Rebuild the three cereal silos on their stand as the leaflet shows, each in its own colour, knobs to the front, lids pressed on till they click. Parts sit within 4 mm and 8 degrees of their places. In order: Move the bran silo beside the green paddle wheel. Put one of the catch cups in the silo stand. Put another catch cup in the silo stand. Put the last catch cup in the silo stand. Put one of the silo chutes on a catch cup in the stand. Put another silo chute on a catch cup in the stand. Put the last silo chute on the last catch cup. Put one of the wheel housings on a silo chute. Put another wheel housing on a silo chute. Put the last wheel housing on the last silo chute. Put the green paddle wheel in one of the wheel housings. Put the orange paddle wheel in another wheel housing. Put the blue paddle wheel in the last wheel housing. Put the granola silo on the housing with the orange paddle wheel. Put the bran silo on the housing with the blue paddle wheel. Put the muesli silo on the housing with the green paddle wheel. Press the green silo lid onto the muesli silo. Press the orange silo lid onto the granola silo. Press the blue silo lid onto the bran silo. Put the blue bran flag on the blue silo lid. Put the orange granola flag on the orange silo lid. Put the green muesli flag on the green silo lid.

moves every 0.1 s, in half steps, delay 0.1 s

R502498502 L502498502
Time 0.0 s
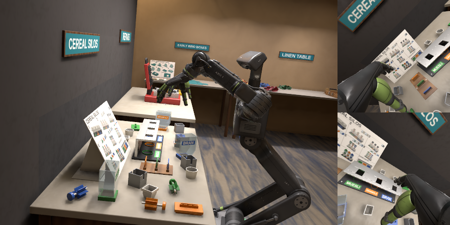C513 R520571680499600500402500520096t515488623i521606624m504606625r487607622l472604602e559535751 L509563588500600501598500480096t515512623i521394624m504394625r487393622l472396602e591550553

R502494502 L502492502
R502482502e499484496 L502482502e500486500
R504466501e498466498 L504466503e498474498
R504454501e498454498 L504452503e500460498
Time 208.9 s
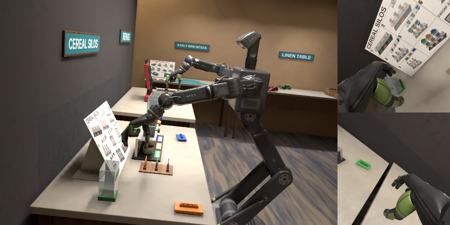C513 R512577814500600500400500505068t515505624i524588625m506588625r490540566l479539559e606542842 L473607561498593463600501496068t515495625i524412625m506412625r490459566l478461560e570543586

B528540507
B532546508
B532547508
B529543507
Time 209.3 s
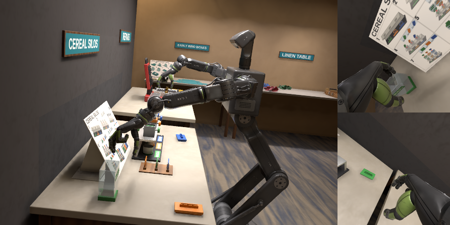C513 R495577792500600501400500502068t515505624i524588625m506588625r490540566l479539559e591542825 L462608539499593463600501498068t515495625i524412625m506412625r490459566l478461560e560543570

B524534506
B517524504
L508486512498500500500 B508512502
L506490510
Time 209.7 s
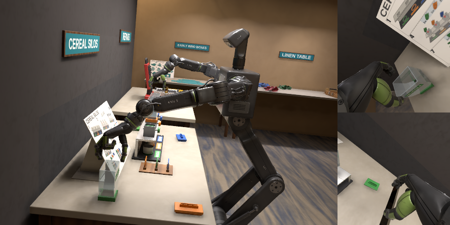C513 R484577777501600501400501501068t515505624i524588625m506588625r490540566l479539559e578542810 L454609523500593464600500500068t515495625i524412625m506412625r490459566l478461560e552542553

hold
hold
hold
hold
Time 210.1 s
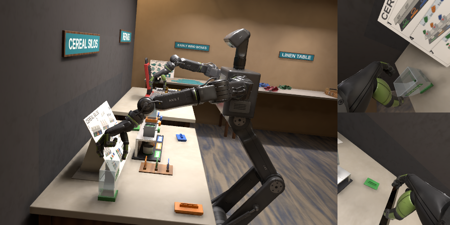C513 R485577778500600500400500501068t515505624i524588625m506588625r490540566l479539559e578542809 L455607525499593463600501500068t515495625i524412625m506412625r490459566l478461560e551542552

hold
hold
L504494502
hold
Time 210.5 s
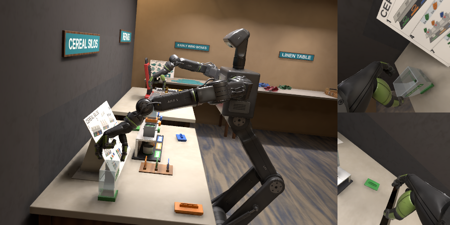C513 R484577777501600501400501501068t515505624i524588625m506588625r490540566l479539559e577542809 L455608524500593463600500500068t515495625i524412625m506412625r490459566l478461560e551543552

Lt500499500i500502500m500502500
L500508504t500496500
L498524506t500499500i500501500m500501500
L498536508
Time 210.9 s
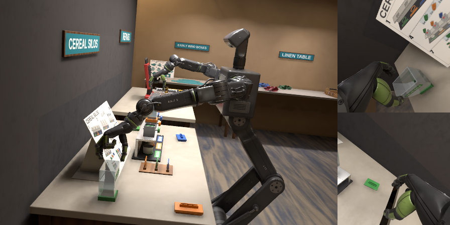C513 R484577777500600501400500501068t515505624i524588625m506588625r490540566l479539559e577542809 L454609525500593463600500500064t515493625i524413625m506413625r490459566l478461560e551543553

L500542506
L502538504
L502526502
L502512502
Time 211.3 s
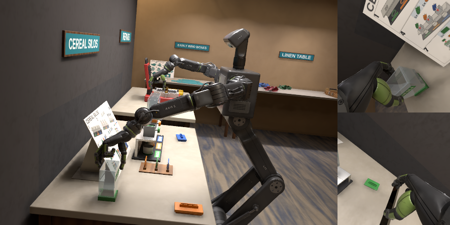C513 R484577777500600501400500501068t515505624i524588625m506588625r490540566l479539559e577542809 L454618525500593463600500500065t515493625i524413625m506413625r490459566l478461560e548546554

hold
hold
hold
L502498500t500496500i500505500m500505500
hold
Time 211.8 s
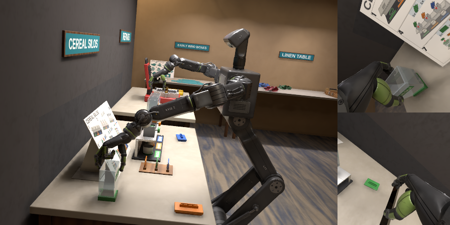C513 R484577777500600501400500501068t515505624i524588625m506588625r490540566l479539559e577542809 L454619526500593463600500500065t515493625i524413625m506413625r490459566l478461560e548547554

Lt500496500i500505500m500505500
Lt500496500i500505500m500505500
Lt500496500i500505500m500505500
Li499502500m500502500
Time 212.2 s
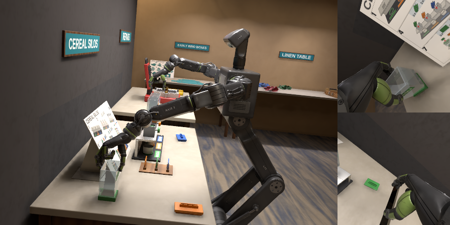C513 R484577777500600501400500501068t515505624i524588625m506588625r490540566l479539559e577542809 L454619526500593463600500500056t515490625i524419626m506419626r490459566l478461560e548547554

Lt500489499i499504500m500504499r500500498l501500498
Lt501482498i499507499m500507498r500500497
L502494502t501482498l501500497
L504484504t501481498i499510499m500510498r500500497
L504468512r500500497l501500498
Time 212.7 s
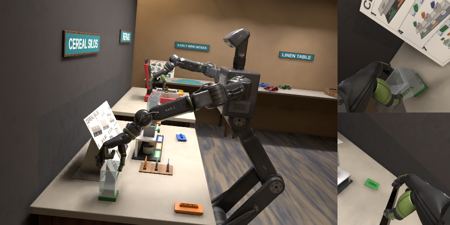C513 R484577777500600501400500501068t515505624i524588625m506588625r490540566l479539559e577542809 L454619526500593463600500500053t515488624i524420625m507420625r490459563l479461557e548547554

L508444526r500500497l501500498
L511422546r500500497l500500498e526460488
L515404562
L519402578r500499497l500500498
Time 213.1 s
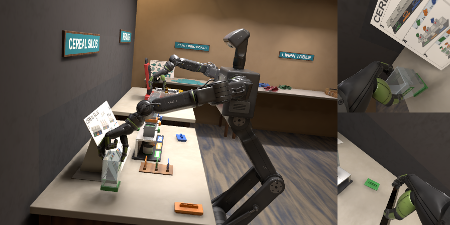C513 R484577777500600501400500501068t515505624i524588625m506588625r490540566l479539559e577543809 L455609531500593463600500500053t515488625i523420626m507420625r490460560l479461555e552542552

L523414590
L525432602
L528450612i500509499m499509498r499499498l500499499
L530462620e492478506
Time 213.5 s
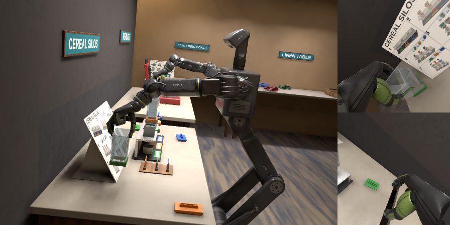C513 R484577777500600501400500501068t515505624i524588625m506588625r490540566l479539559e577543809 L460591550499593462600501500053t515488625i523420626m507420625r491459557l479461553e558536549

L532466624500502498500e482474512
L532466626r500499499l500499499e474476516
L532468624e466474522
L532466624502500500500e458466531
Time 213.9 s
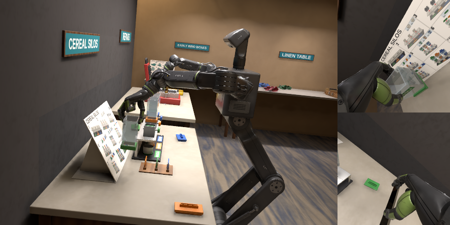C513 R484577778501600501400501501068t515505624i524588625m506588625r490540566l479539559e577542809 L467584576500592462600500499053t515488625i524420626m506420625r490458556l478459551e555531552

L532466624e453462539
L532466622e447462547
L532468622502502498500e445460557
L532468622e443458567
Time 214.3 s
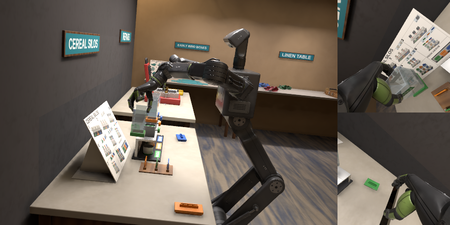C513 R484577778500600501400500501068t515505624i524588625m506588625r490540566l479539559e577542809 L473576603499592462600501499053t515488625i524420626m506420625r490457556l478459551e545524560

L534470622e443460575
L534474620e445462583
L532492610e447474585
L525506594e455484577
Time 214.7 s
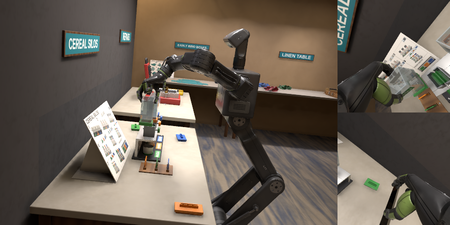C513 R484577778500600501400500501068t515505624i524588625m506588625r490540566l479539559e577543809 L480571629499593462600500499053t515488625i524420626m506420625r490457556l478459551e533515576

L519514564
L513514536
L506508514
hold
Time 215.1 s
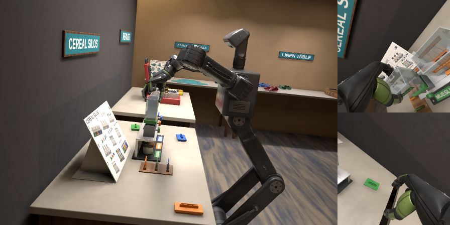C513 R484578778501600500400500501068t515505624i524588625m506588625r490540566l479539559e577542809 L484573645499592462600500499053t515488625i524420626m506420625r490457556l478459551e526513588

hold
hold
hold
hold
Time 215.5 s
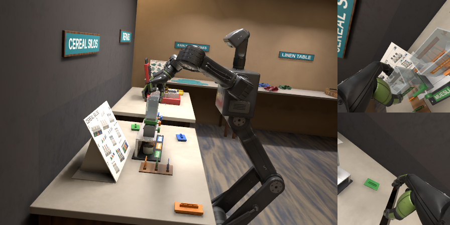C513 R484577778500600501400500501068t515505624i524588625m506588625r490540566l479539559e577542809 L484574645499593462600500499053t515488625i524420626m506420625r490457556l478459551e525513589

L502498496
L504498494
hold
L502496496
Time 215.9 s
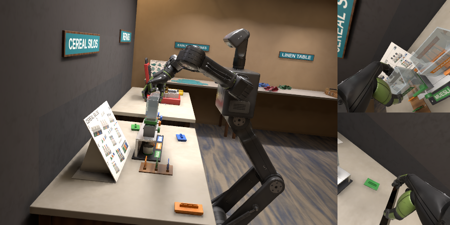C513 R484577778500600500400500501068t515505624i524588625m506588625r490540566l479539559e577542809 L484574645499593462600500499053t515488625i524420626m506420625r490457556l478459551e525513589

hold
hold
L498504500500502498500
L494512502498506496500
L496516500
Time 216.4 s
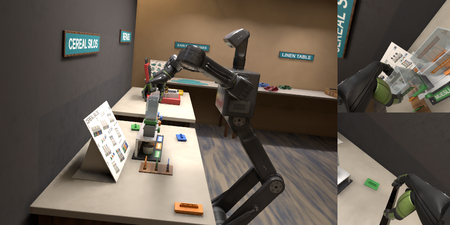C513 R484577778500600500400500501068t515505624i524588625m506588625r490540566l479539559e577542809 L484574645500593462600500498053t515488625i524420626m506420625r490457556l478459551e525514588

L500512498
L502512498
L502514498
L502512498
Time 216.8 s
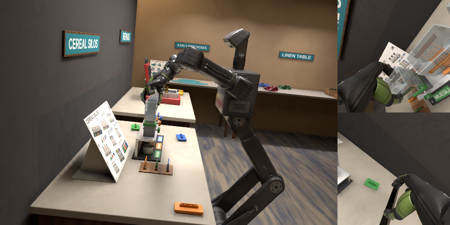C513 R484577778500600500400500501068t515505624i524588625m506588625r490540566l479539559e577542809 L483577645500592461600498496053t515488625i524420626m506420625r490457556l478459551e524515589

L502510498
L504506498
hold
hold
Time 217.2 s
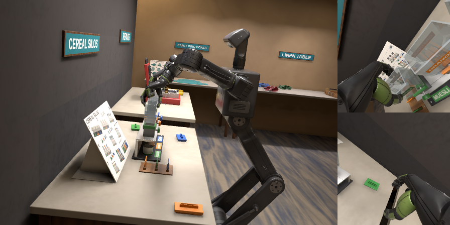C513 R484577778500600500400500501068t515505624i524588625m506588625r490540566l479539559e577542809 L483580645500592461600498496053t515488625i524420625m506420625r490457556l478459551e523517589

hold
R494514494t500508500i500492500m500492500 Lt500488499i499506500m500506499
R482534488500498500500t500512500i500488500m500488500 L500498498t500497500i500501500m500501500
R466560480500496500500t500511500i500488500m500488500 Lt500501500i500499500m500498500
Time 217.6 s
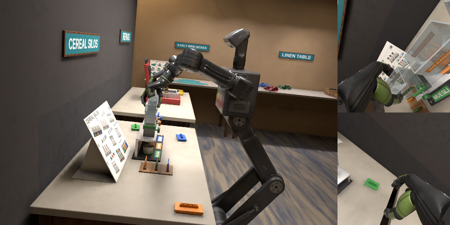C513 R483580777501600501400501501059t515510624i524583626m506583625r490540566l479539559e576543809 L483580645500592461600499496054t515488625i524420626m506420625r490457556l478459551e524517589

R452584473500494500500t500510500i500488500m500488500 L502498498t500503500i500496500m500496500
R444600469500492500500t500509500i500489500m500489500 Lt500506500i500493500m500493500r500500501l500500501
R442606469500492502500t500510500i500494500m500495500 L502496498t500506500r500500503l500500503
R442608469500494502500t500503500i500496500m500496500 L500488498t500503500r500503505l500501503
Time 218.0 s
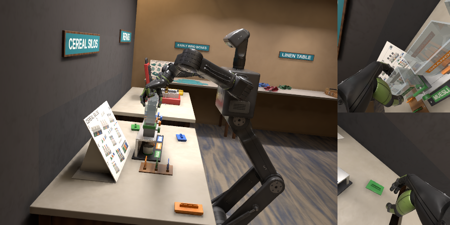C513 R473596773501600500400501496033t515521625i524569626m506570625r490540566l479539559e567545806 L483580645500592461600498496061t515492625i524415626m506415626r490457556l478459551e523517589

R442606469500494502500t500504500e428530465 L500476498502502500500r500502506l501502505
R442602469500492502500t500503499i500497499m500496499e431534461 L498456490504502498500r500501503l500501503
R448592471500494502500t500501500i500499500m500499500e433536457 L496438476504502496500t500499500r500500502l500500503
R462570477500496502500t500501500i500501500 L497436446510500492500r500500502
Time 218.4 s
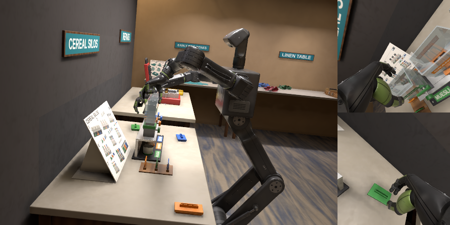C513 R459623765501600500400501490022t515528624i524565625m506565625r490540566l479539559e552552799 L482574644501593463600497495068t515495625i524412626m506412626r490460562l478460556e525515588

R476540484m500501500 L499444416516500490500l501500502e557502415
R490518492m500501500 L498470390520500490500r500500502e569524399
R498502496 L500496374522500492500r500500502e577546395
L500518370522500496500r500500502l500500501e585560401
